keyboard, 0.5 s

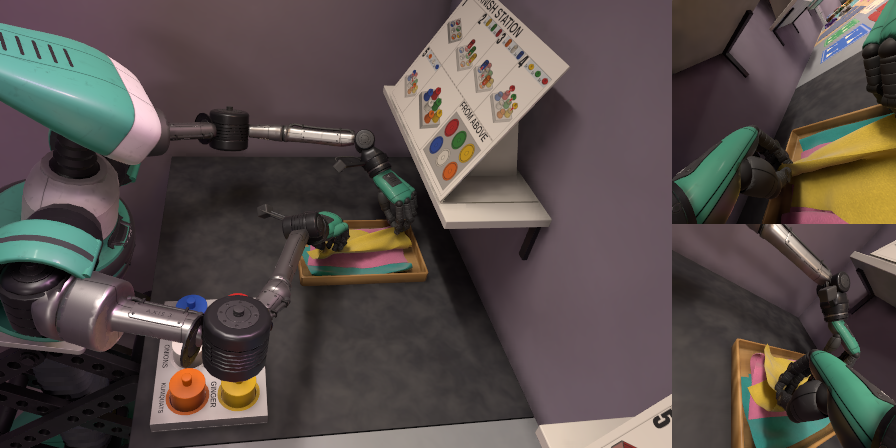R 51 858 954, 9 98 19, 43 -21 88, 0, tips 16 47 121, 22 57 125, 4 58 124, -13 55 122, -27 56 109. L 228 850 1032, 20 96 -22, -61 29 74, 0, tips 14 -45 122, 21 -56 126, 4 -56 124, -13 -52 122, -27 -54 109. Base. Camera 1694, 6 64 77, 100 -10 0

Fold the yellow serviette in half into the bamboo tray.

R> f4 s10 L> d1 f6 s9 i1
